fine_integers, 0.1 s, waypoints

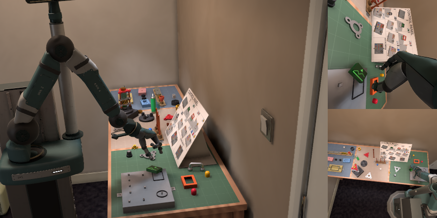R 46 507 120, 39 30 -87, -58 81 2, 31, tips 15 15 125, 16 78 126, 6 44 75. Base. Camera 1396 216 867, -90 23 -36, 26 97 -4
4627,50747,11950,-8044,25171,2377,3083,1524,1519,12460,1554,7819,12577,620,4385,7451,0,0,0

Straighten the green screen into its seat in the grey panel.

3967,49791,10018,-8637,24538,2476,3079,1519,1566,12460,1566,7798,12579,620,4304,7392,75,0,-1
